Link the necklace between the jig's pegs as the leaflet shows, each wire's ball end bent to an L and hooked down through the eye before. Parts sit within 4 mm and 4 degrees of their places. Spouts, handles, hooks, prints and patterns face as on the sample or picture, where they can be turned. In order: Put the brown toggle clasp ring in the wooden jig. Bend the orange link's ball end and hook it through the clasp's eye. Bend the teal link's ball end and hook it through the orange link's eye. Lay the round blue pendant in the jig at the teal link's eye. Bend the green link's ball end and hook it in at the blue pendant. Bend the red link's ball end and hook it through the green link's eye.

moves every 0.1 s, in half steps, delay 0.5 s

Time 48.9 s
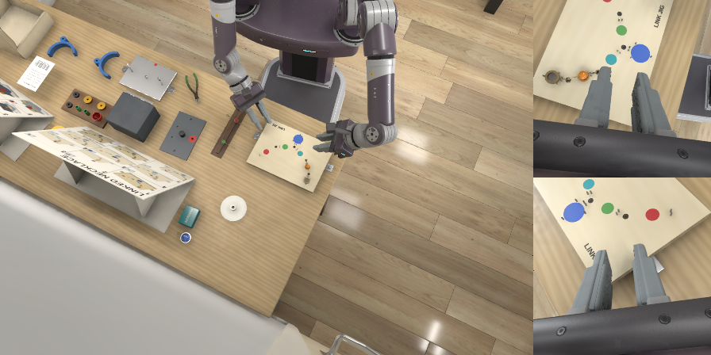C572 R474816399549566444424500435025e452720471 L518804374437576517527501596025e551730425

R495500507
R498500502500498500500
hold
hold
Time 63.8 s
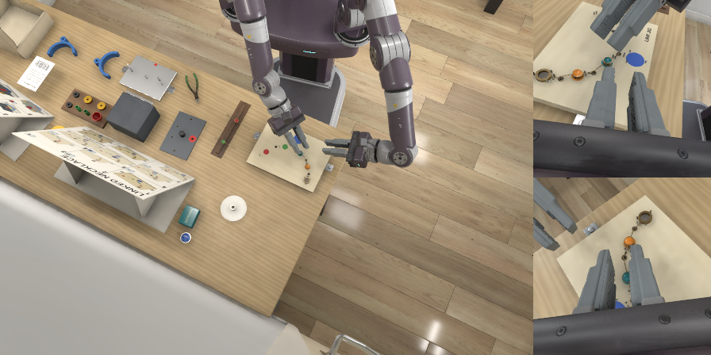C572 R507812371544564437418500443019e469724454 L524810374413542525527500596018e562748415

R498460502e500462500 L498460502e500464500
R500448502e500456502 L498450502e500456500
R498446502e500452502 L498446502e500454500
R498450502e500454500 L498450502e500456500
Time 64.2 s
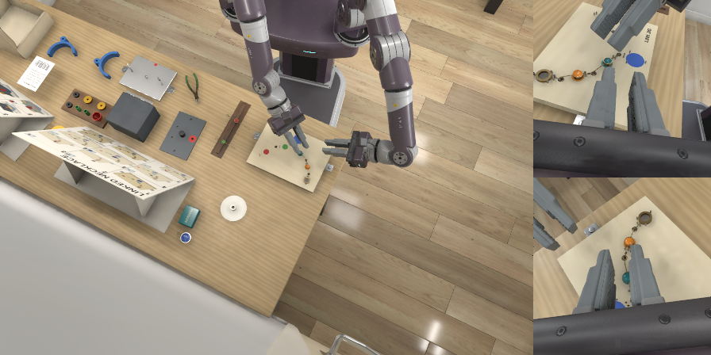C572 R507810371544564437418500443019e469722454 L524809374413542525527500596018e562747415

R498456502e502458498 L498456502e500460498
R500456502e502458498 L498456502e500460498
R500458502e502460498 L498458502e502460498
R498458502e500460498 L498458502e502460498
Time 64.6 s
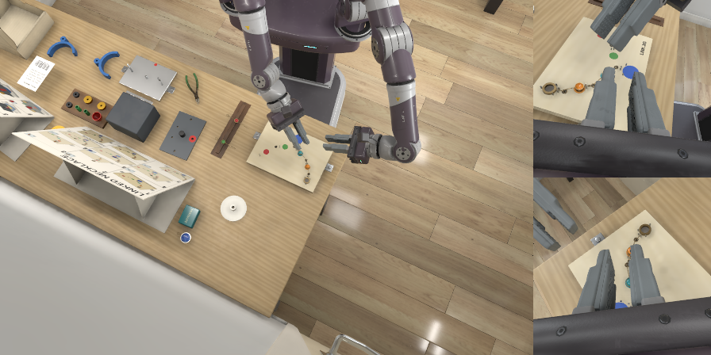C572 R507800371544564437418500443019e469713455 L524798374413542525527500596018e562737415

R498458502e500460498 L499456504e500460498
R498456502e500458500 L498456502e500458500
R498458502e500460498 L498458502e502462498
R498462502e502464498 L498462502e502464498
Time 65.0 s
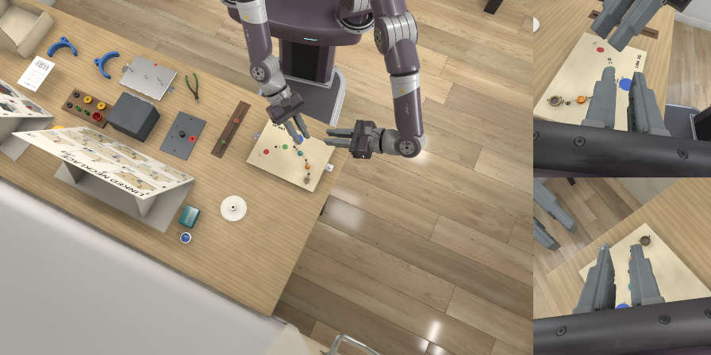C572 R507790371544564437418500443019e469703455 L524789373413542525527500596018e562728415

R498472502e501470496 L500472502e501470496
R498486502e501486496 L498486502e501484496
L498494502
hold
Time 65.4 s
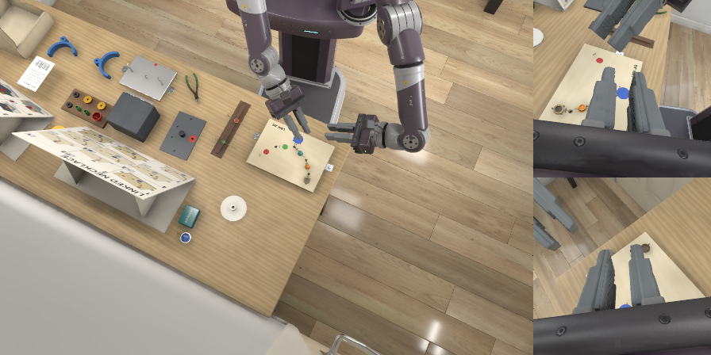C572 R507781371544564437418501443019e469694455 L524779374413542525527500596018e562718415

hold
hold
hold
B503499495
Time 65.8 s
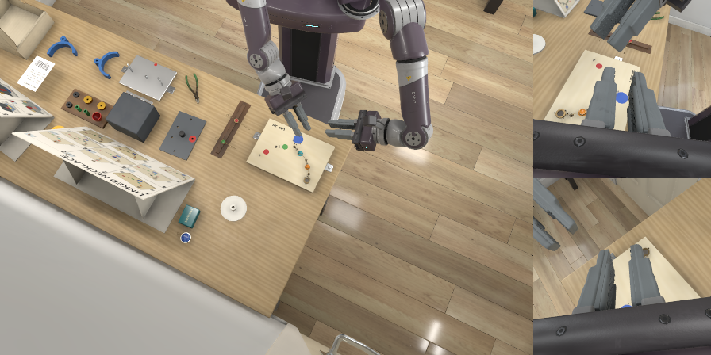C572 R507778371544564437418501443019e469690454 L524776374413542525527500596018e562714415

B510496484
B518493469
B526490456
B533487445
B538484437
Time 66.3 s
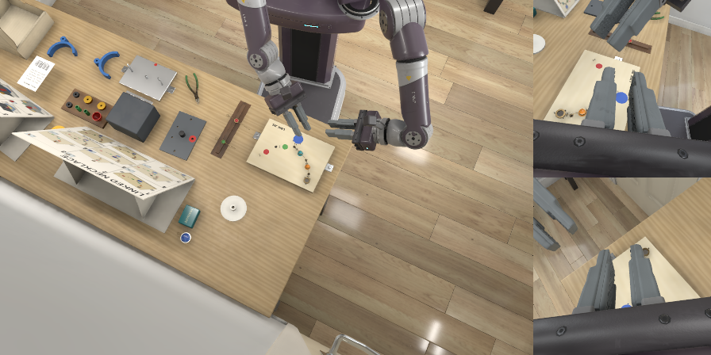C572 R506777371544564437418500443019e468690454 L523776373413542525528500596018e561714414

B540483432
B541482429
B540483431
B538484435
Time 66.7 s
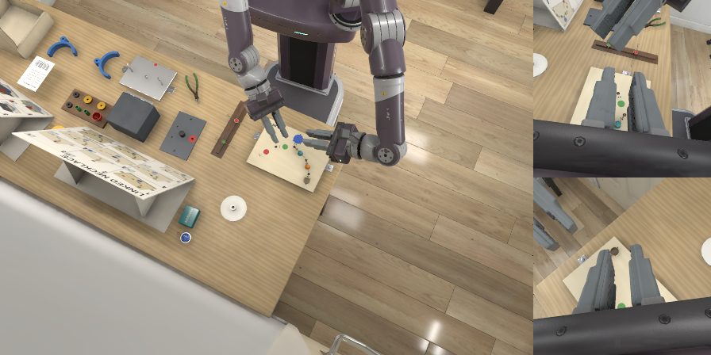C572 R482777363535564432411500454019e456690450 L500776363417542536540500592018e542714399

B534486443
B528489453
B521492465
R505496505500502500500 B513495478
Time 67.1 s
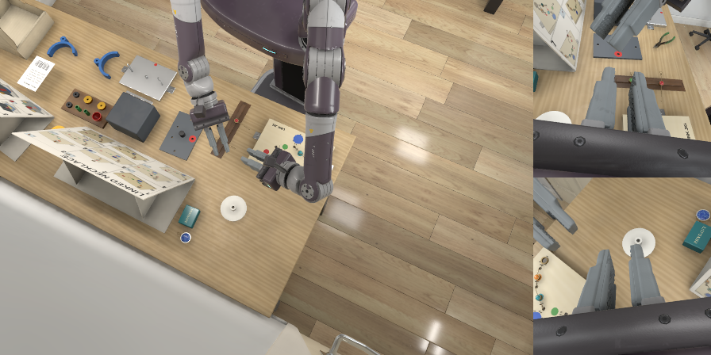C572 R441778357520564426403501474019e434690448 L458776353427542554559500581018e508714379

hold
hold
hold
hold
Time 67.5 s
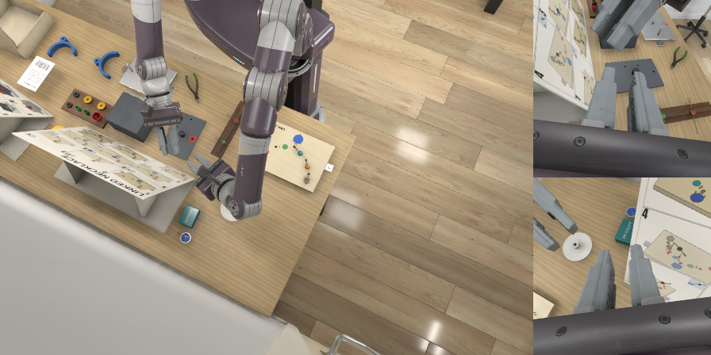C572 R411778358509564423401501489019e419690449 L428776351436542564570500571018e481714370

hold
R496500501
hold
hold
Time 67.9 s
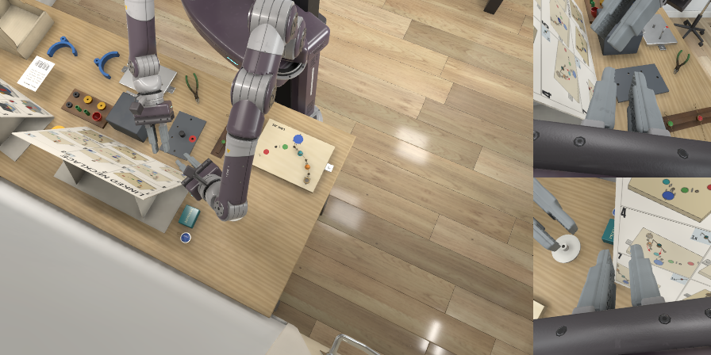C572 R410777359507564423400501491019e418690449 L426776352436542565571500570018e479714369

L497514486497494496500
L491534465497486494505
L487552445495480493500
L487564431492474489504
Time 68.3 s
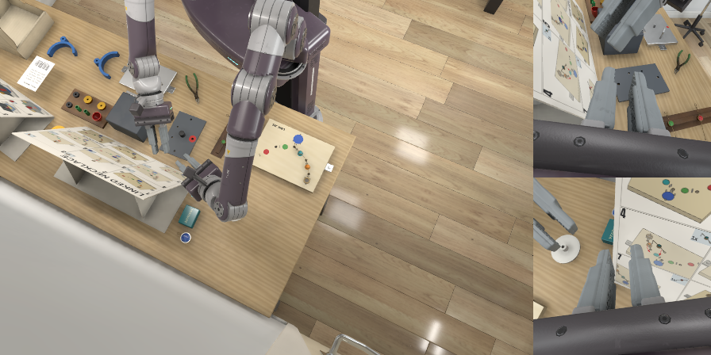C572 R409778358507564423400501491019e417690449 L425776351436542565571500570018e479714369

L487570425491470487500
L485570425491470487504
L485570425491470487500
L487570425491470487503
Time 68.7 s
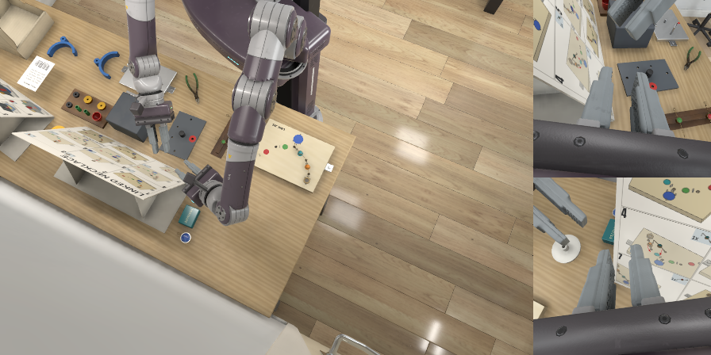C572 R409778358507564423400501491019e417690449 L424783344432545558565499576023e478719365

L487570425491470487500
L488568427491472487500
L490554441492476489500
L494538458493482493500
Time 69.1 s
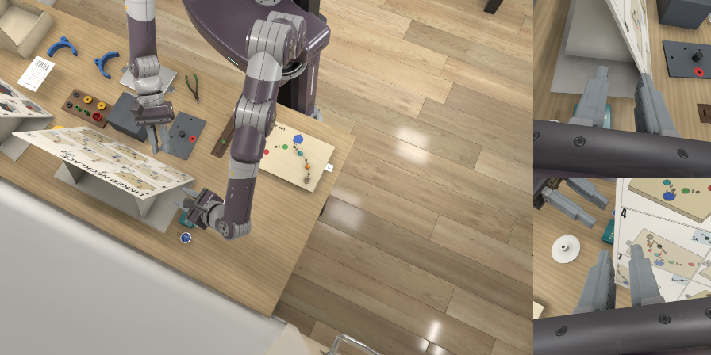C572 R409777358507564423400501491019e417690449 L421799327427554541547498588031e478730359

L496518480495490497500
L499506494498496498503
hold
hold
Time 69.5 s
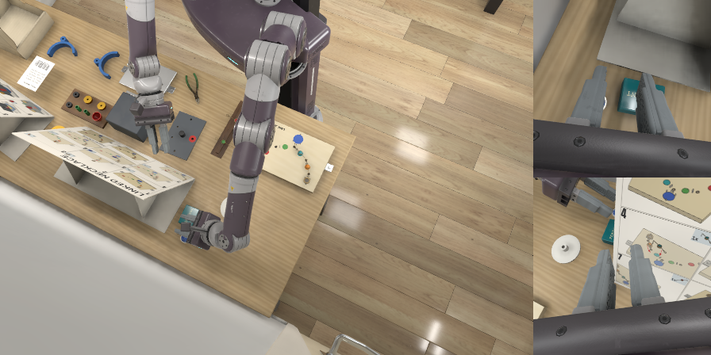C572 R409778358507564423400501491019e417690449 L418813311425562524529499596034e476741355

hold
hold
hold
L496506501500502500500
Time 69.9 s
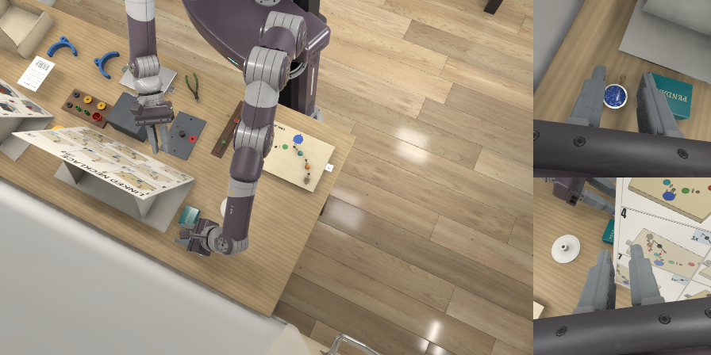C572 R409777358507564423400501491019e417690449 L417816308425564519525500597037e476744355

L494516499500504500500
L496522501
L498522502
L501520504e497512494
L500516502e497508494
L500512502
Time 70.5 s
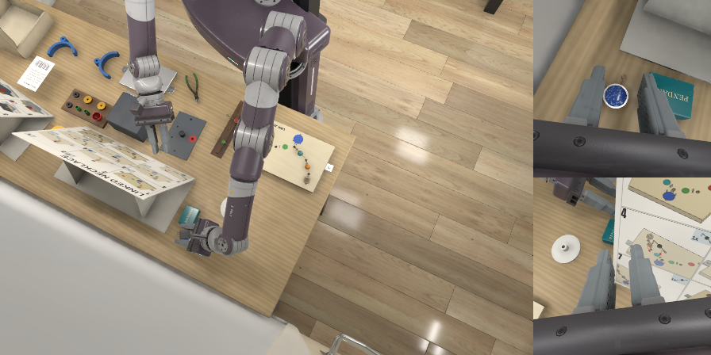C572 R409777358507564423400501491019e417690449 L417817308426564520526500596037e475747354

L500504502
hold
hold
L501498504498500498463
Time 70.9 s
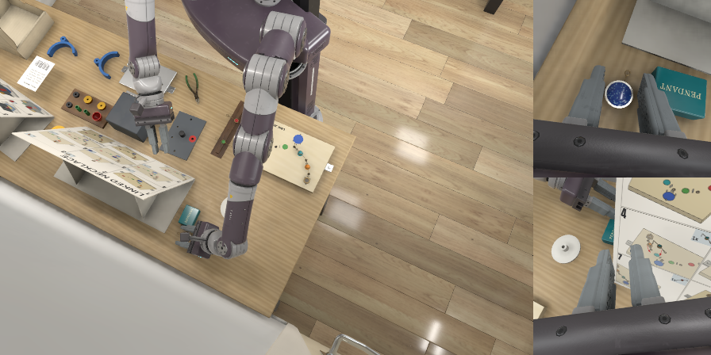C572 R409778358507564423400501491019e417690449 L417823308426564521527500596037e475750353

hold
L498496502500500500500
hold
L500498502
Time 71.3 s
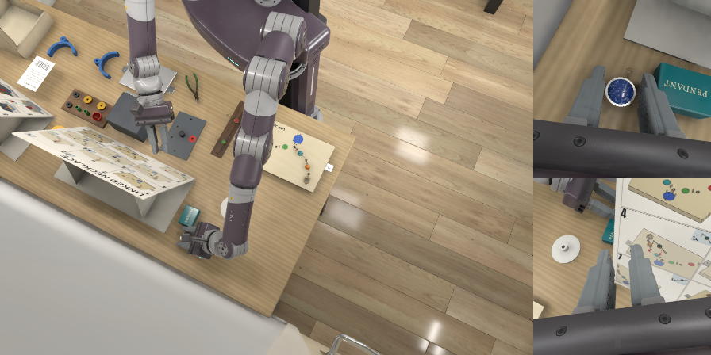C572 R409778358507564423400501491019e417690449 L417824308426564521527500596037e475751353

hold
hold
hold
L500484502
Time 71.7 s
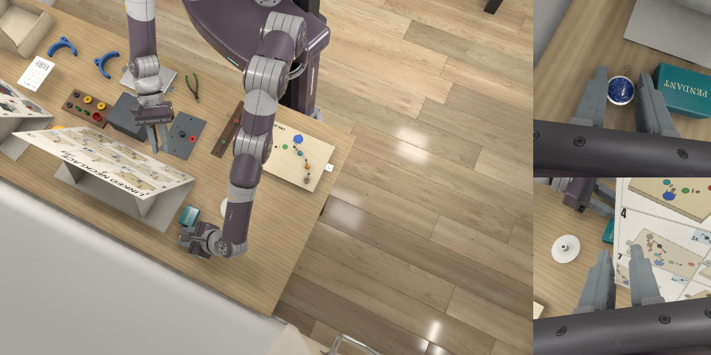C572 R409778358507564423400501491019e417690449 L416824308426564520527501596031e475751353

L500468502
L501446504
L499426504
L499408504
L499398504
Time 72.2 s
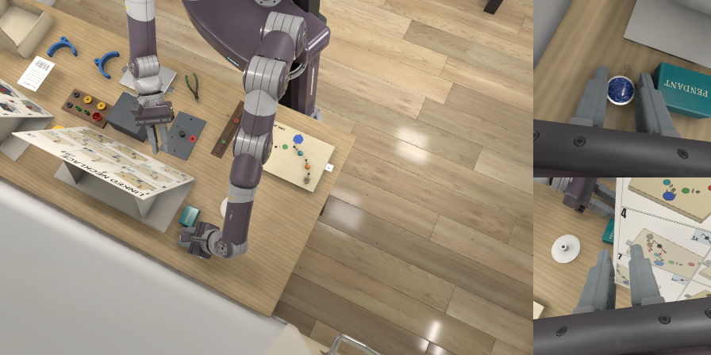C572 R409778358507564423400501491019e417690449 L417823308426564520527501596031e475750353

L501394504
L500390502
L500392502
L499398504
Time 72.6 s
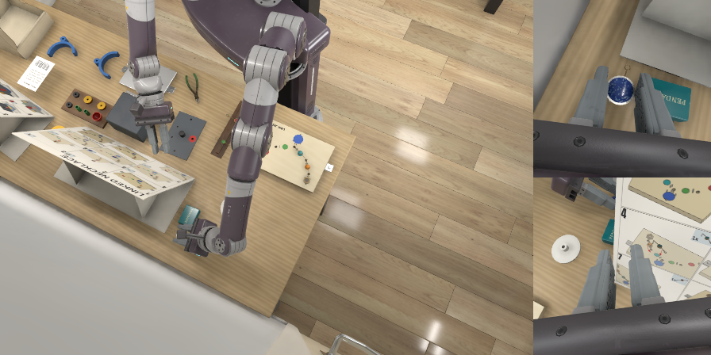C572 R409778358507564423400501491019e417690449 L416808308426564520526501596031e475736354

L499414504
L499438504
L498468502
hold
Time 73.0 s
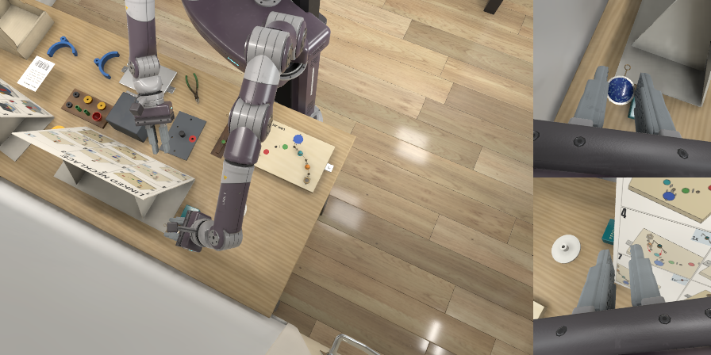C572 R409778358507564423400501491019e417690449 L417785308426564520527501596031e476720357

hold
hold
B500500501
L501496504 B497501508
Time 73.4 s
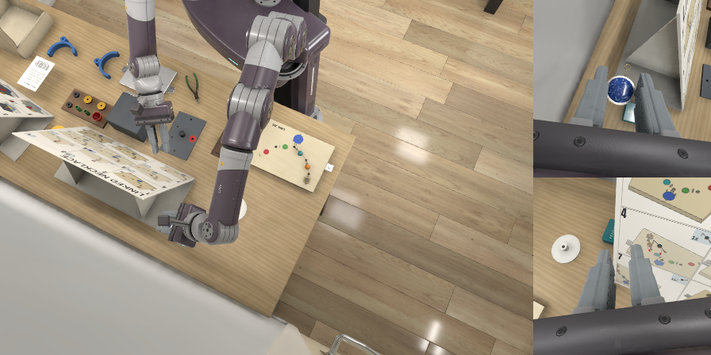C572 R409777358507564423400501491019e417690449 L416772308426564520527501596031e477712359

B491503520
B484504534
B478505548
R505496505 B473507558
L501498504 B470508566
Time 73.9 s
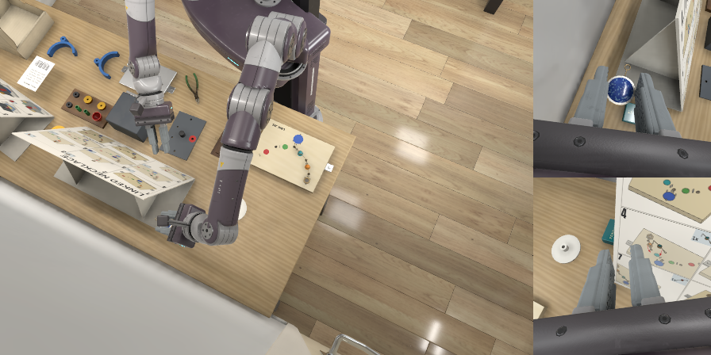C572 R410778358508564423400501491019e418690449 L417772308426564520527501596031e478712360

B468507569
B467507571
B468507569
B471507565
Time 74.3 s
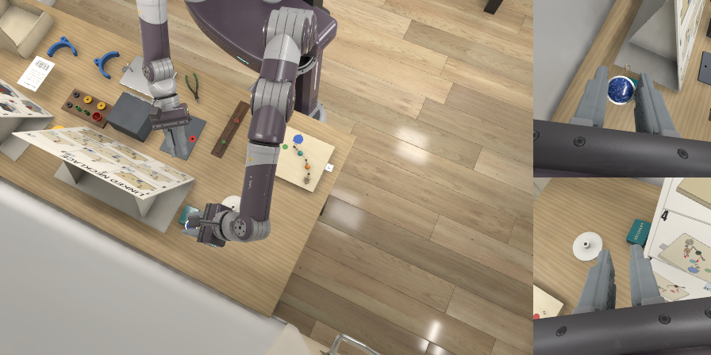C572 R430777355517564425402501479019e429690447 L443771307424564511515501599031e501712367

B475506557
B479505547
B485504534
B492503518
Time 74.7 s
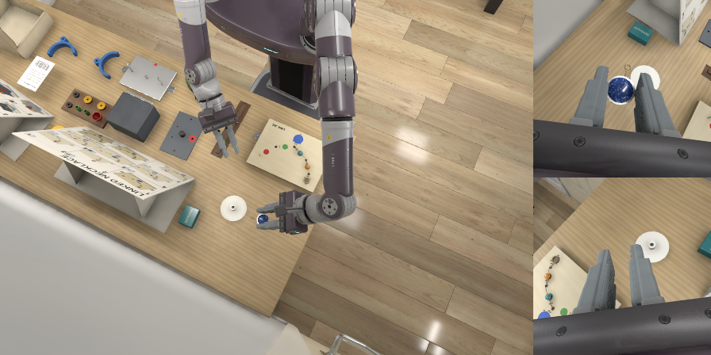C572 R467778357532564430409501459019e447690446 L491772313423564495493501600031e534712384

B496502508
B496504511
B492508524
B487513539
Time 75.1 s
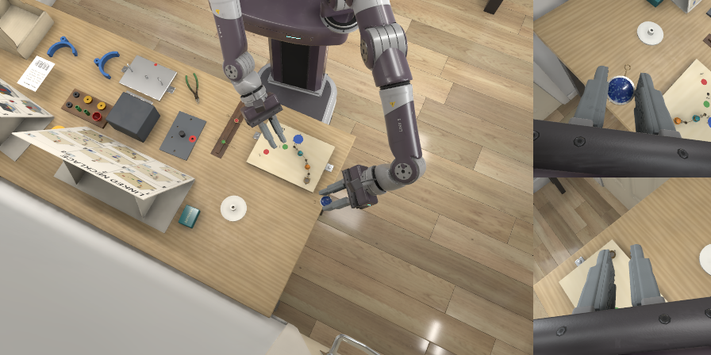C572 R494778364543564436417501444019e458690448 L525772324425564482477501597031e554712398

B482517551
B479520560
B476522567
B475523570
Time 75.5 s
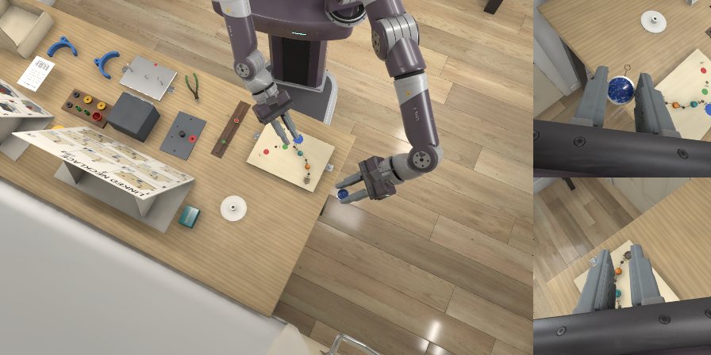C572 R501778365546564438419501441019e463690448 L533772326427565479473501596031e561712403

B476522569
B477522568
B479520561
B482517552
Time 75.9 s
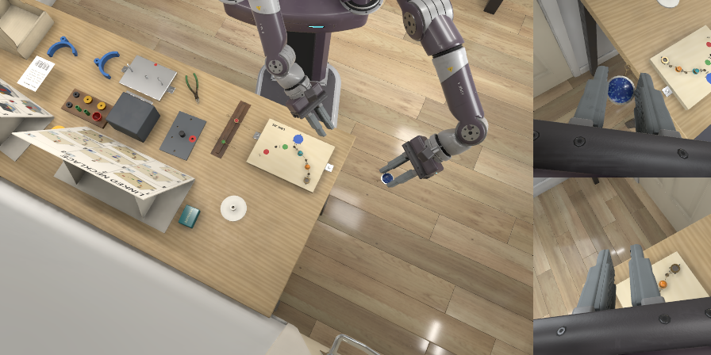C572 R532777375556564447431501428019e482690449 L571772342431564467457501590031e586712423

B486513541
B490509527
B495505513
hold
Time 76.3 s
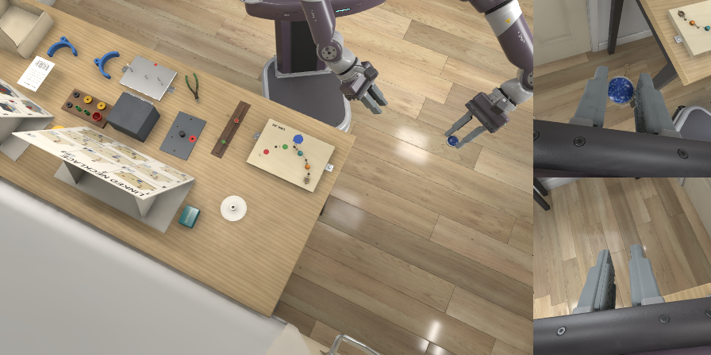C572 R568778393566564460447501415019e502690455 L613772369439564453439501579031e610712451

hold
hold
hold
hold
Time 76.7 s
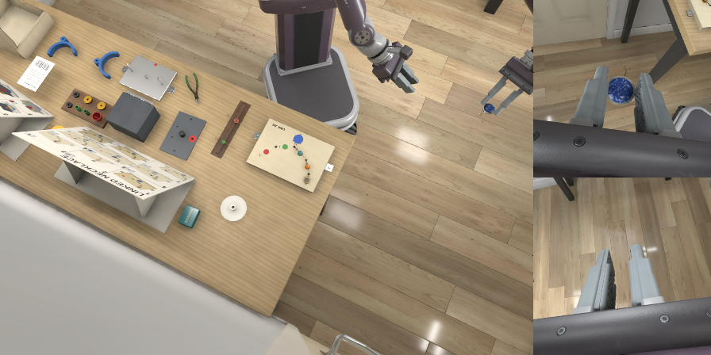C572 R585778406570564467457501410019e511690459 L632772386445564446431501572031e618712464

hold
hold
hold
R498500500
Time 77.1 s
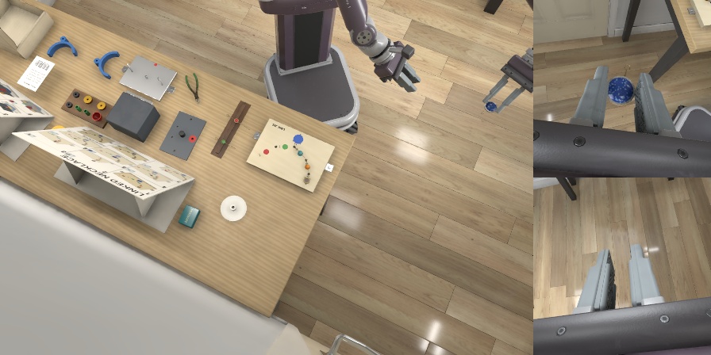C572 R585778405570564467457501410019e511690459 L632772386445564447431501572031e618712464

R498508502e502510500 L498506502e502510500
R496520503e500522500 L498520502e502524500
R496532503e500536500 L496534503e500538500
R498544500e502546498 L496544501e500546500
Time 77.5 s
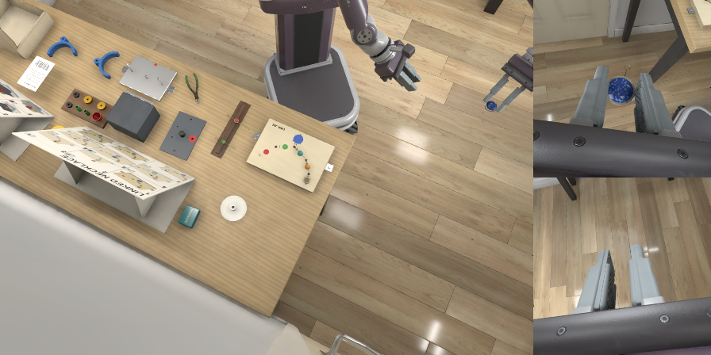C572 R585778405570564467457501410019e511690459 L632772386445564447431501572031e618712464

R498552500e504552497 L498550500e502550498
R498550502e502550498 L498548500e502550498
R496542503e500544500 L498542502e500546500
R496540503e500542500 L496540503e500544500
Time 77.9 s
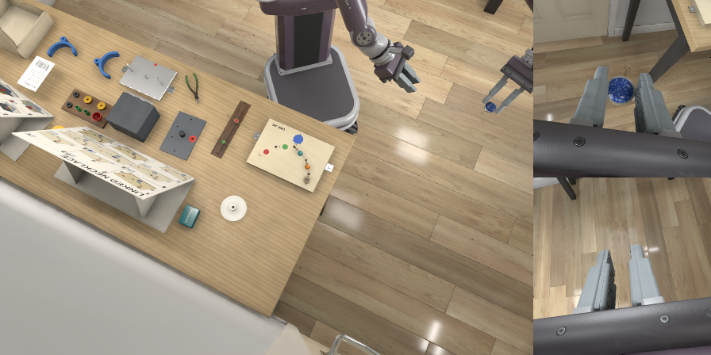C572 R585781405570564467457501410019e511695459 L632775386445564447431501572031e618717464

R496538503e502542498 L496538503e500542500
R498538500e502540500 L498536502e500542500
R498540500e502542498 L498538500e502542498
R498538502e502542500 L498538500e502540498
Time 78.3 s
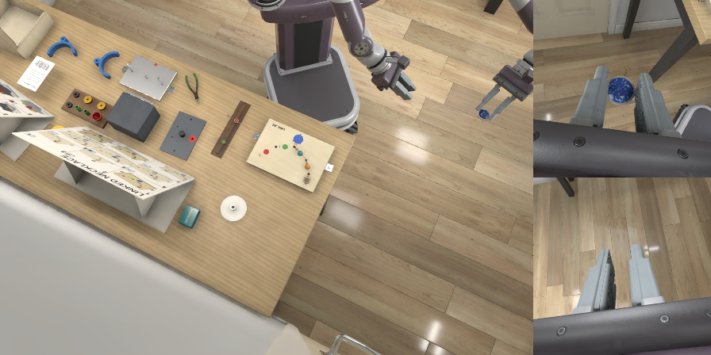C572 R585793405570564467457501410019e511706458 L632787386445564447431501572031e618728464

R498534502e500538500 L498536502e500540500
R496534501e500538500 L496534503e500540500
R496528501e498532500 L496524501e498536500
R498514502e498520500 L498512500e500524500
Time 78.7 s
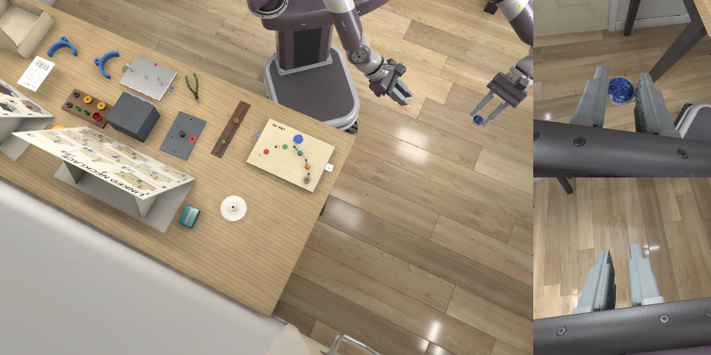C572 R585802405570564467457501410019e511715458 L632796386445564447431501572031e618737464

R498502502 L498502502
hold
hold
hold
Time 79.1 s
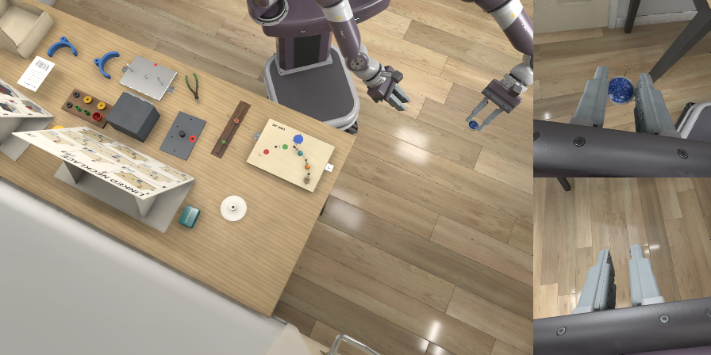C572 R585810405570564467457501410019e511723458 L632804386445564447431501572031e618745464

hold
R475498497 L473500499500496500500
R446498492500502500500 L445504499502492500500
R420496487 L416504498502490498500
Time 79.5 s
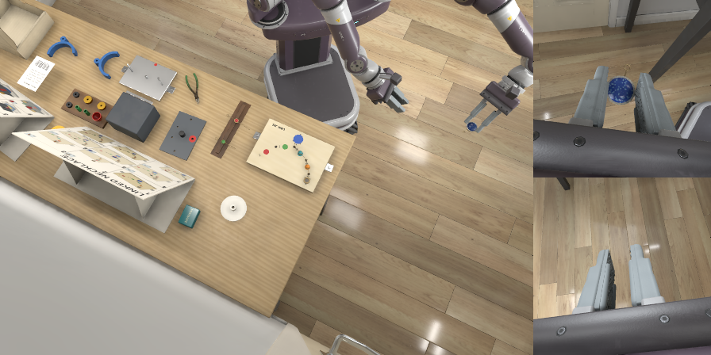C572 R585811405570564467457501410019e511724459 L632805386445564447431501572031e618746464

R405494484500502500500 L400506497502488498500
R399496483500504500500 L395508496504486499500
R399496483500504502503 L395510496504486499500
R397496483500504502500 L393510496502486500500
R397498483 L396508498502488500500
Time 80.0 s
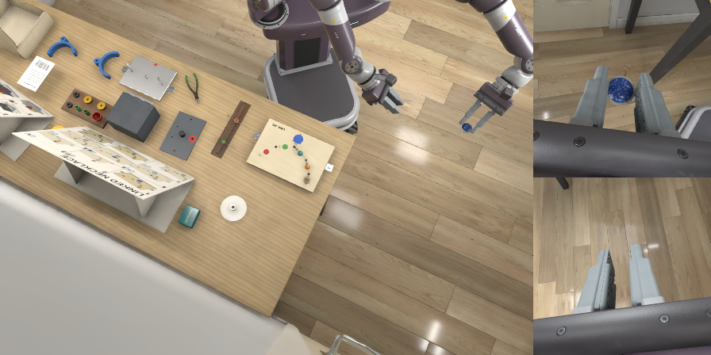C572 R577811404569564467456501410019e505721459 L624806386447565445428500569031e611740466

R397496481500504502500 L395508496502488498500
R397496481500504502500 L393508496502486498500
R397496481 L395508496502486500500
R397496481498504502500 L395508496502486500500
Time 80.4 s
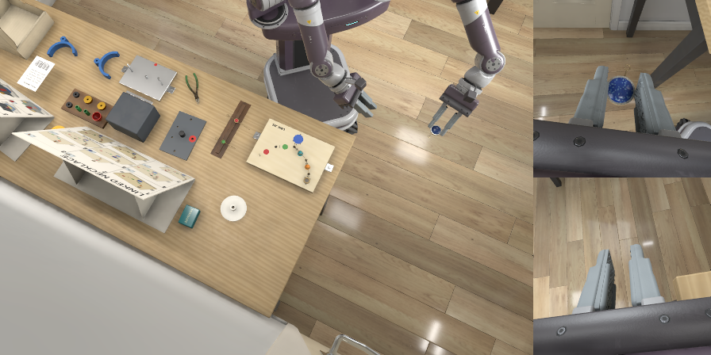C572 R555810401569564465454501411022e495717459 L601809384455566440421500561031e596733470

R399498481 L398510498502486500500
R399496481500504502503 L398508498502486500500
R399496481 L397508496502486500500
R399496481500504502500 L397508496502488500500
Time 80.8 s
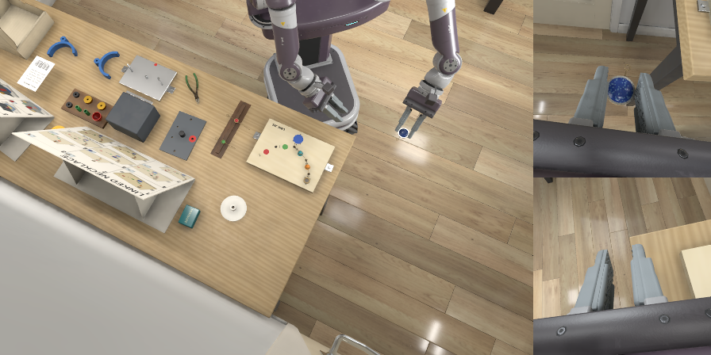C572 R532809397568564464452501412022e485715457 L577811383462568437414500552031e582730473

R399496481500504502500 L398508498500488500500
R399496481500504502500 L398504500500486500500
R399496483500504502500 L396498502496486501500
R397496481 L395496504494488501500
